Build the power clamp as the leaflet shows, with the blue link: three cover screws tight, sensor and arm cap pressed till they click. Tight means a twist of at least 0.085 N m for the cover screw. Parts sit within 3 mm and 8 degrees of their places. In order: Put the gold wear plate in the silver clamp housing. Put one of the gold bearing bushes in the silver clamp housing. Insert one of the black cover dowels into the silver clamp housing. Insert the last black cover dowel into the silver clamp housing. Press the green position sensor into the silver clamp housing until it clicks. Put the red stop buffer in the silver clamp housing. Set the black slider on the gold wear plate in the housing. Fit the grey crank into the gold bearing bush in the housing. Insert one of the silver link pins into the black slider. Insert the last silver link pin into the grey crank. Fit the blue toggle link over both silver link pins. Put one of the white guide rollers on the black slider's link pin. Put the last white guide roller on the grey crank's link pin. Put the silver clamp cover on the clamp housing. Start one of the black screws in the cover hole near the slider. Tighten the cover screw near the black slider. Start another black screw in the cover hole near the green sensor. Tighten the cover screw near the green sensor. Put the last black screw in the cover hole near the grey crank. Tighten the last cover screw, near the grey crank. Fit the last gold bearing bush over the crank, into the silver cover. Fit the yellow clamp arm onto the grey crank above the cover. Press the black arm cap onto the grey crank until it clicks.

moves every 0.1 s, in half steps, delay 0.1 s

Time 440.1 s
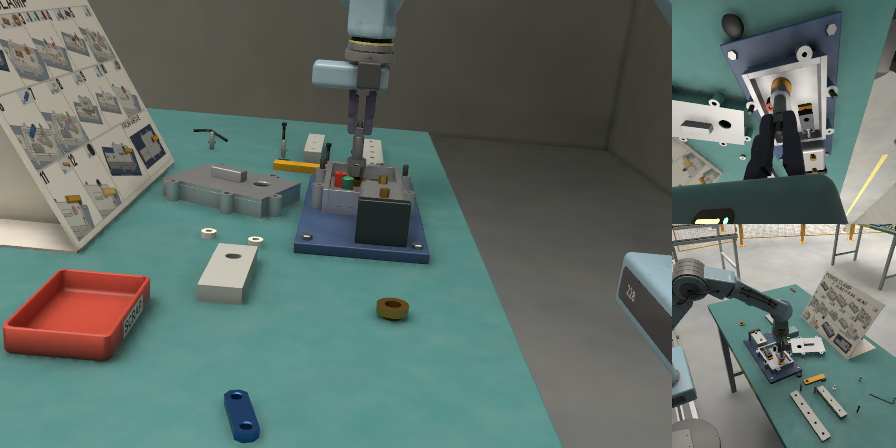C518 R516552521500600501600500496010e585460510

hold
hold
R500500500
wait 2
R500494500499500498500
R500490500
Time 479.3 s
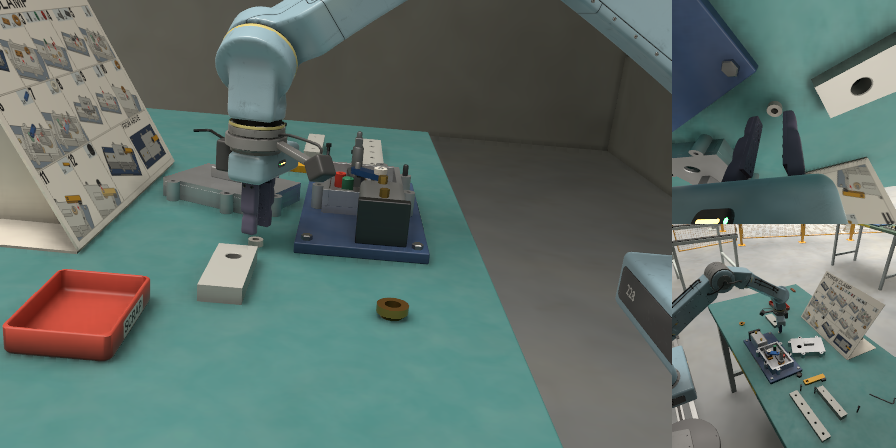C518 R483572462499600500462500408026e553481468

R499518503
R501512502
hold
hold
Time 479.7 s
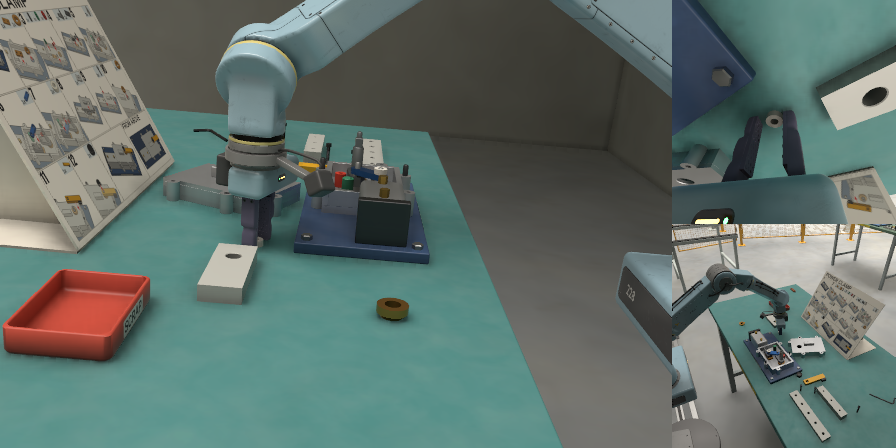C518 R483576462499600500462500408026e552483468

R500498500500500500486
hold
hold
hold
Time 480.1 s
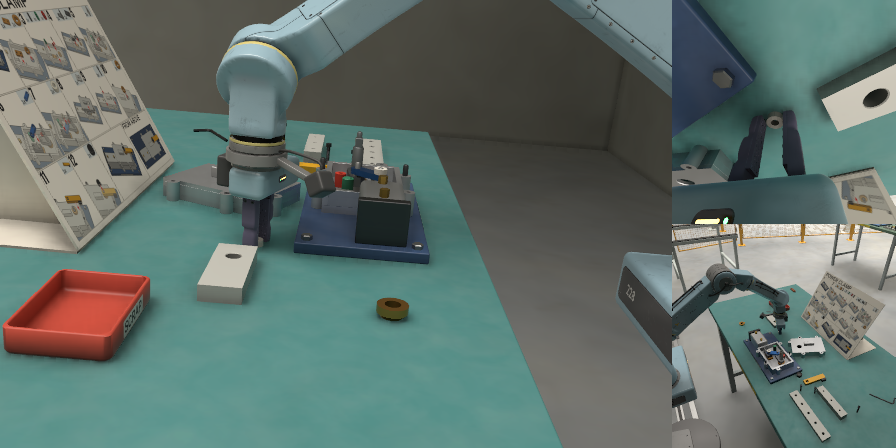C518 R483576462499600500462500408017e552483468

hold
hold
R500500500500500500490
hold
hold
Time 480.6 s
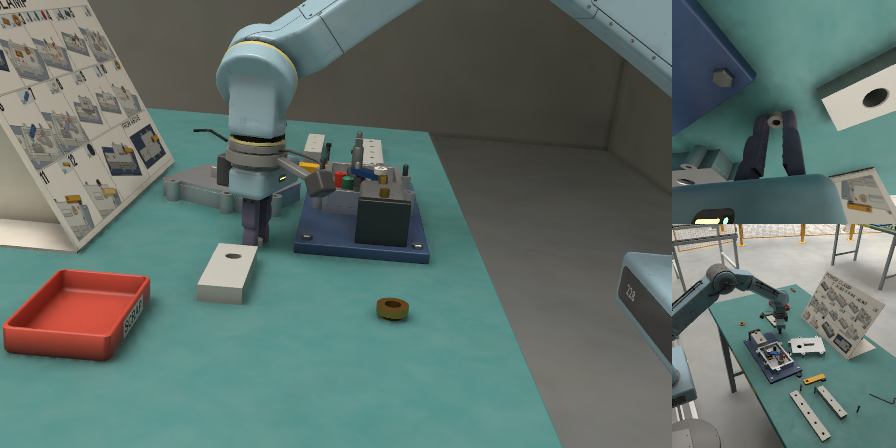C518 R483576462499600500462500408017e552483468

hold
hold
hold
R500474504500502500500
R504448511500504500500
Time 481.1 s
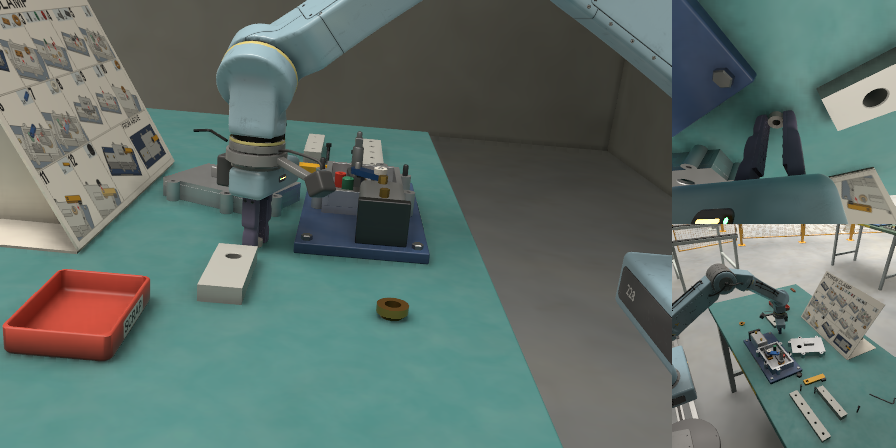C518 R483576462499600500462500408016e552483468

R520432534500514500500
R536434557499524498500
R546444577499530498500
R549458583500532500500
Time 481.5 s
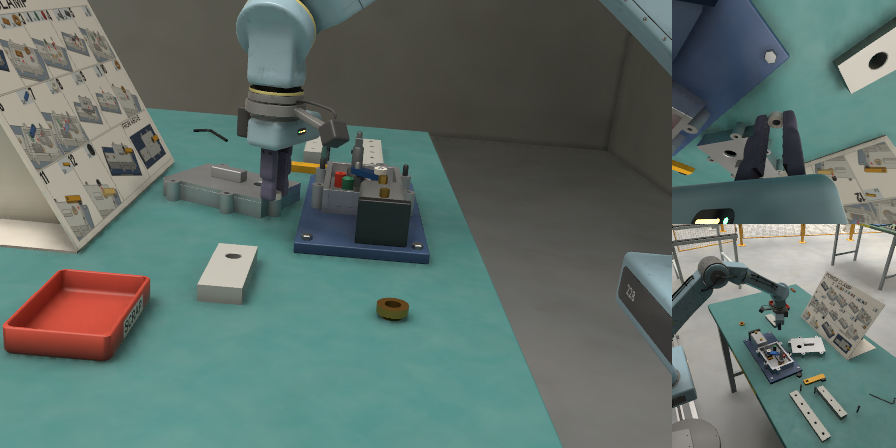C518 R489561471499600500450499413016e559473471

R553468589502536499500
R557474592500538500500
R554484591500538500500
R555490593500538500500
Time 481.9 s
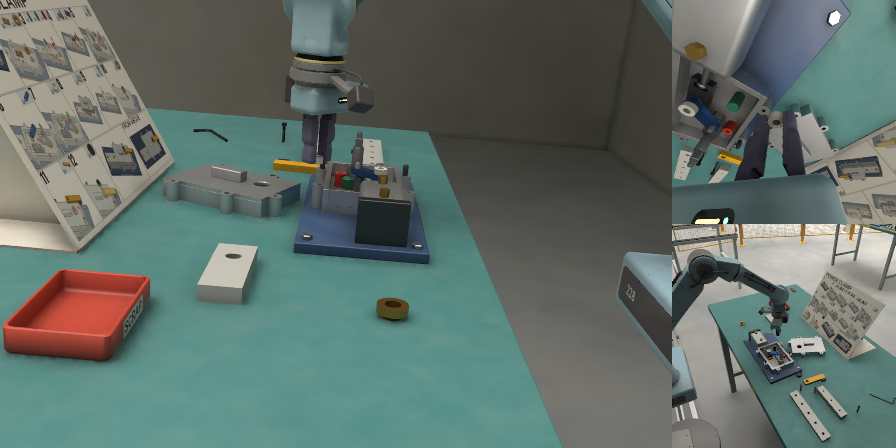C518 R500555490499600500428499430016e568464478

R552500588499534498500
R547508579502530499500
R534518557502524499500
R522520533500514500500
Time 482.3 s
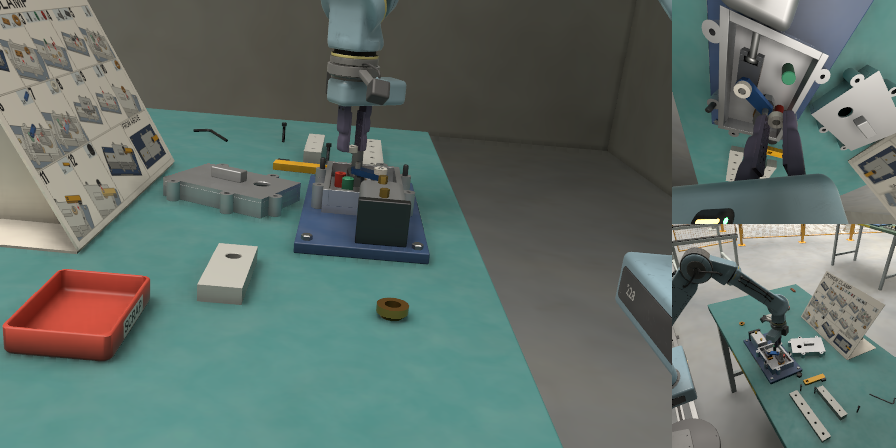C518 R510555507499600500415499448016e574460485

R509514515500506500500
R503506505
hold
hold
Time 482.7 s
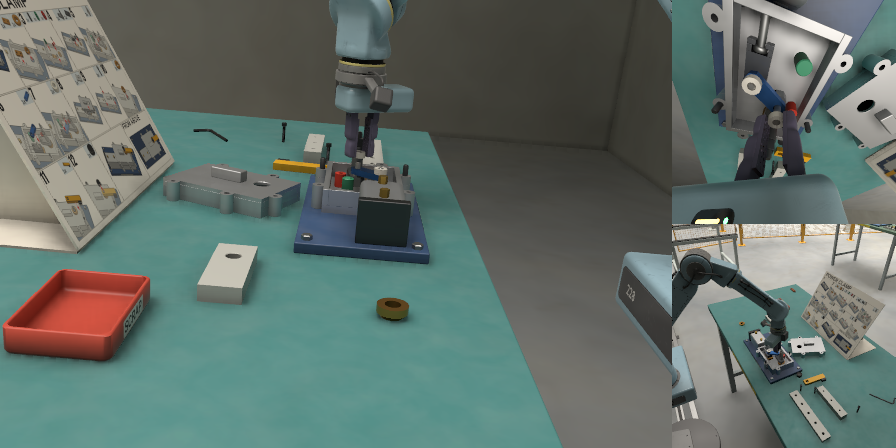C518 R513558511499600500411499454016e574460487

hold
R499502498
R499506498
R499508498
R500508500
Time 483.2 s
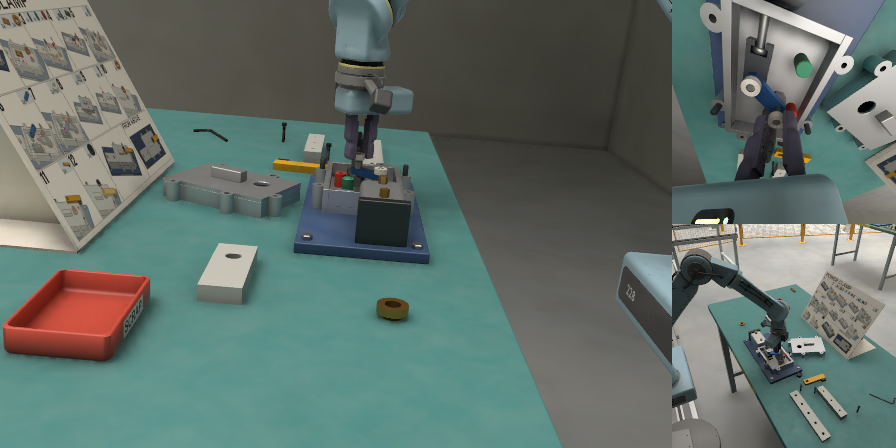C518 R513559511499600500411500454016e574460487

R500508500
R500506500
R500508500
R500510500
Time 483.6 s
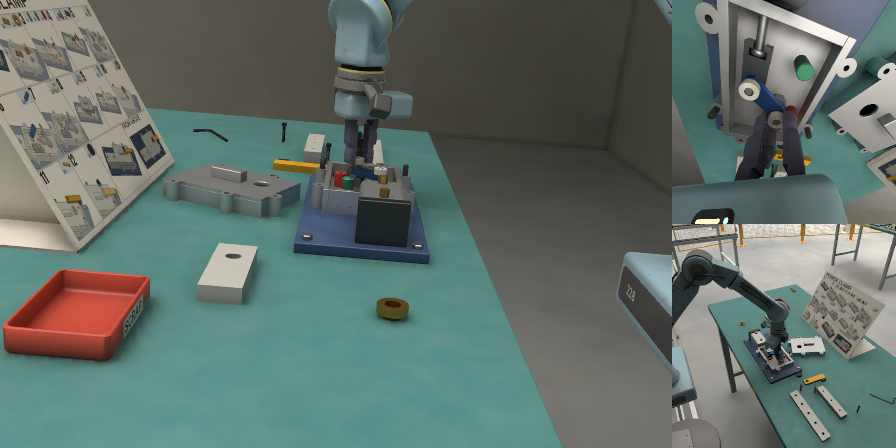C518 R513560511499600500411500454016e573461487

R499508498
hold
R500502500
hold
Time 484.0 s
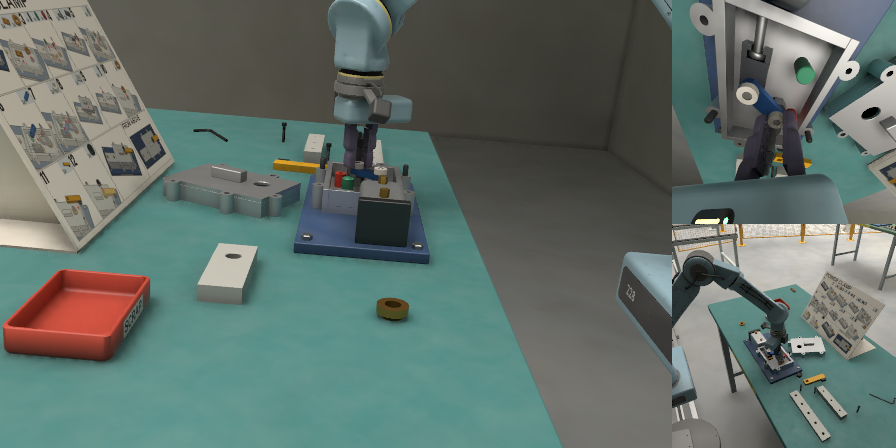C518 R513562511499600500411500454016e573461487

hold
R500500500499500498514
R500500500499500498505
hold
